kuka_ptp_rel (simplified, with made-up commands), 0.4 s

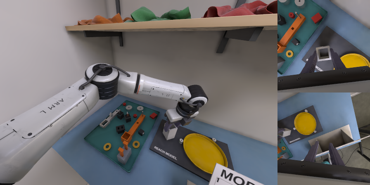R joints 142 64 -108 115 -57 108 -87, 334 -299 323, 0 0 -100, -65 -76 1, 40. L joints 100 -3 -107 72 -89 81 -71, 516 -33 99, 20 14 -97, 57 -82 0, 48. Torso joints 339. Base. Camera 155 29 529, 80 27 -54, 32 -95 0

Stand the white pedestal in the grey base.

L: PTP_REL {A1 -1.16, A2 -0.23, A3 -0.84, A4 -0.17, A5 -0.90, A6 -1.08, A7 0.41}
L: GRIP(62.7)
